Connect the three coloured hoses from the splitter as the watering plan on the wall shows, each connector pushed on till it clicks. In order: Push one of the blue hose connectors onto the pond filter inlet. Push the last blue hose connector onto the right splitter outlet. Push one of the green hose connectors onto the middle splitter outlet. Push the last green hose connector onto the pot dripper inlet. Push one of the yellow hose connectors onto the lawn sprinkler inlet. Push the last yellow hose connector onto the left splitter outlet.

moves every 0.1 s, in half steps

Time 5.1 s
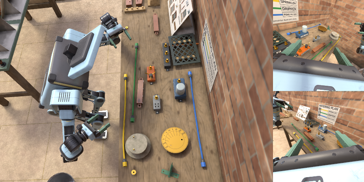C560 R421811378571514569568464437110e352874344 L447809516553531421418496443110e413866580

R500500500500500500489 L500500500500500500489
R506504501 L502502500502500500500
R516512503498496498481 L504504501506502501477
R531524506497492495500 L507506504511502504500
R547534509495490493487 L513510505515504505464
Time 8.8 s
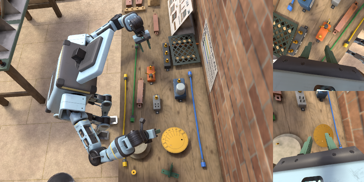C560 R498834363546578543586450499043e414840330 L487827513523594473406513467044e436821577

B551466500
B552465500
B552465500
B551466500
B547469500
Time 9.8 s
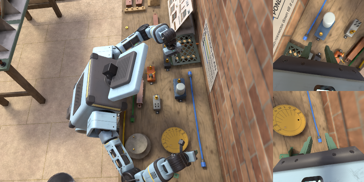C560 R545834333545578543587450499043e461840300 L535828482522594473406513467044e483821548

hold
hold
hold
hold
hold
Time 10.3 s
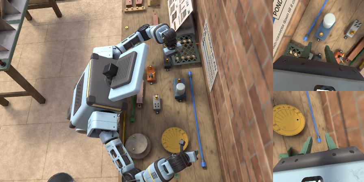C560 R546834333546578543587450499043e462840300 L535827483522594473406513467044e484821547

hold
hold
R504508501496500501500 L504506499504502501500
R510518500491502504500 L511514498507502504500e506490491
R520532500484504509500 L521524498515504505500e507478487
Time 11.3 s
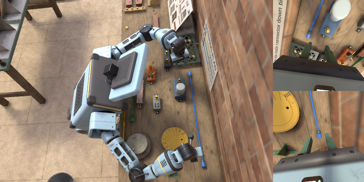C560 R555849333536593513593463507043e473839307 L544840483512599498403512478044e489812538

R527544497466508516500 L530542512529508508500e514476462
R524540493466510516500 L528544512529508508500e520480453
R522534490467510514500e534484531 L529544510529508508500e516482450
R519532487465508513500e531480529 L529544510531508508500e517486444
R517526485464508515500e534480533 L530542512531508508500e520492443
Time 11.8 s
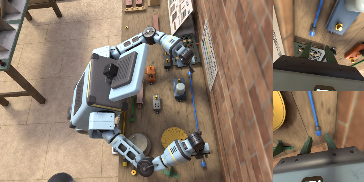C560 R561860331522596480598479508043e483837316 L552851487505597526401508488044e494807525

R517522485466508516500e532476535 L531540510529508508500e518502440
R515518485467508514500e530474535 L531540510529506508500
R514514482467508514500e527474536 L529540510529506508500
R511510484469508512500e529480538 L527536509527508506500
R509506485473506511500e525484536 L523532507525508505500
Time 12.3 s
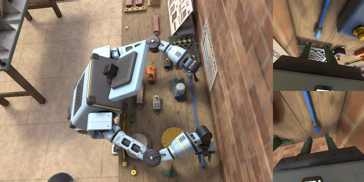C560 R565865326506587451600495504043e491830327 L560862490499586551400502495044e499811508

R506504489480504508500e515486526 L517522506518504504500
R505502493487502505500e511490518 L512514502512502502500
L505506503506502501500
hold
hold
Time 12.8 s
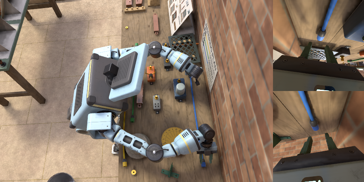C560 R567865325501581441600500502043e494828331 L563865491499581559400500498044e500815502

hold
R496510497 L500508502
R495524495 L497520504
R493540495 L495534505500502500500
R493552496 L497544505
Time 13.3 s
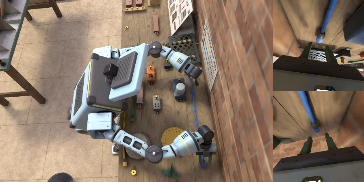C560 R566870324502581442600500502043e493830329 L562869491499581559400500498044e500816503

R495552497 L497546504
R498544498 L498542502
R498530498 L500530500
R500518500 L500516500
R500506500 L500506500
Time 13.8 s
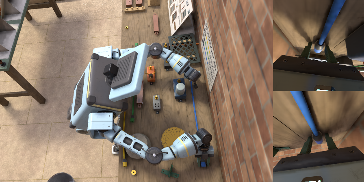C560 R565880323502581442600500502043e492835329 L562878492499581559400500499044e501821504

hold
R500506500500500500491 L500506500500500502490
hold
hold
hold
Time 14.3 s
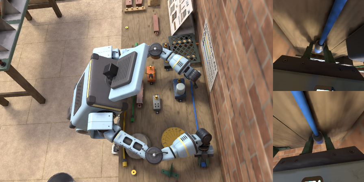C560 R565880323502581441600500502035e492835329 L562878492500581559400501499035e501821503

R502506500500500500465 L496506499500500502464
hold
hold
L500506502
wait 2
R502498500 L500498502
R502490502502500498500 L497488504498500500500
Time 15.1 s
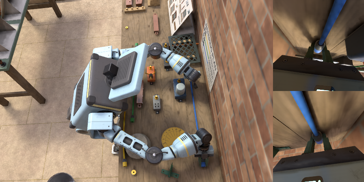C560 R565880324502581441600500502026e492835329 L562878492500581559400500499026e501821504

R504478509507500493500 L495476507493498496500
R505472517515500489500 L489466512487496495500
R507476526520498484500 L486466520481496494500
R510480533525498478500 L483470525475494493500
R511480539529498477500 L480472529471492492500
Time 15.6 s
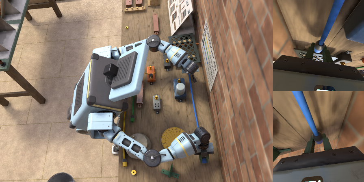C560 R566874329513588454599487502026e489833324 L559871496502588547400505495026e498815518

R514476544531500478500 L480470531471492492500
R514476550531500478500 L479472533471492492500
R516474552531502476500 L479474535471490492500
R515472556531504476500 L477476534471490492500
R515468558531504478500 L478474536471490490500
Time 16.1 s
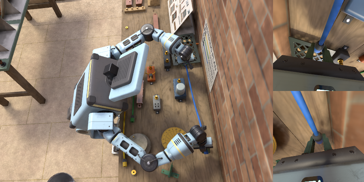C560 R570867343532592480594466494026e486834320 L553864505508597522402511485026e488812540

R514468562531506480500 L478476540473490491500
R515466566531508480500 L480476541473488491500
R516464571533508480500 L480478541471488490500
R514462574533510480500 L477478542471488490500
R511462580532512482500 L476480540473488491500
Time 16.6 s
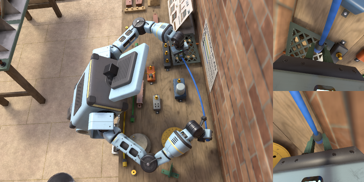C560 R574857361549587504585453475026e486836320 L547857516517599497405515471026e473814559

R509464586532514482500 L478480536473486491500
R508466591532514484500 L480482531473486491500
R505466597529514486500 L480484527474486489500
R500466604529516487500 L480488520476486489500e446508534
R495468607529518489500 L481488514475486491500
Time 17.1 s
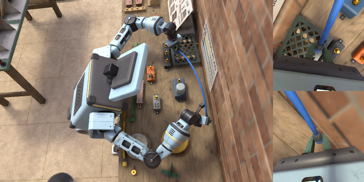C560 R575848387562576520573453450026e491838328 L541853524529593477412516456026e457818570

R491474608528518491500 L484488507475488491500
R488478610528518491500 L485492505477488491500
R484482609526518493500 L485494503480486490500
R480486610525520495500 L484494501480486490500
R474490609523520496500 L484496499479488492500
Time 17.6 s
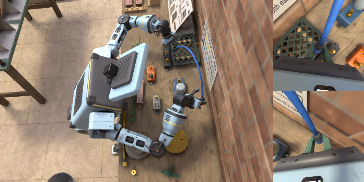C560 R571842417571566526559465427026e498841344 L536851525541583463420513442026e445821576

R470494608523520496500 L484498497479488492500
R467498605523520498500 L483500494479486492500
R463504603523520498500 L482502490479486492500
R460510600520520500500 L482502488481488492500
R454516599520522502500e509490577 L482506486483488493500
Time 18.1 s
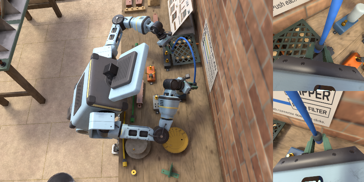C560 R562842445576560525543481412026e502845366 L532851523552572454428507431026e433824579

R451522594518522502500e509466565 L481508484483488493500
R449524590518520502500e506458560 L479510482483488493500
R449528582518518504500e503456558 L480510480485490493500
R453528570513516505500e500456553 L482508480487492493500
R466522548509512504500e498462540 L487506485491494496500
